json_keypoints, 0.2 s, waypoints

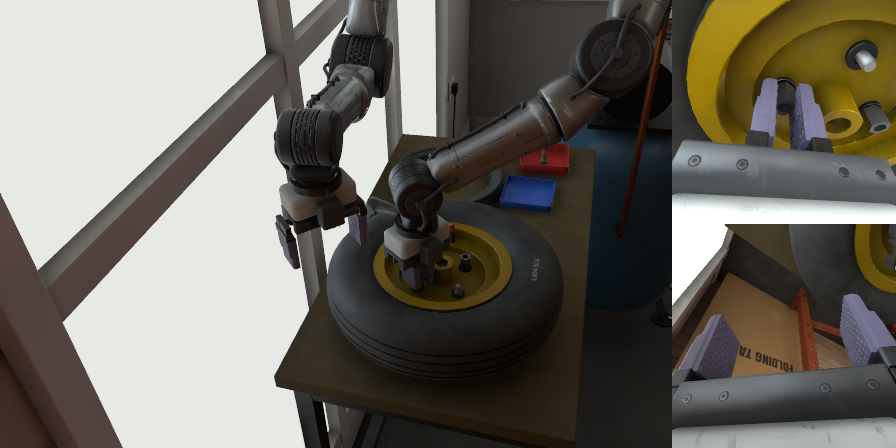R 522 -220 265, 0 0 -100, -70 71 0, 94. L 390 -119 112, 0 0 -100, -79 62 0, 16. Camera 1198 94 837, -74 -32 -59, -33 94 -10
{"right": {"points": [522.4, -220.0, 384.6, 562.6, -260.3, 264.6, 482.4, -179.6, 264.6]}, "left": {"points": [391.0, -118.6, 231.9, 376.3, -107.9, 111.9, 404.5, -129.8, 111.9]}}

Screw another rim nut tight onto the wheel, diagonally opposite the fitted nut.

{"right": {"points": [522.6, -219.8, 384.6, 562.6, -260.2, 264.6, 482.3, -179.6, 264.7]}, "left": {"points": [390.5, -118.3, 231.9, 386.1, -109.5, 111.9, 394.4, -127.7, 111.9]}}
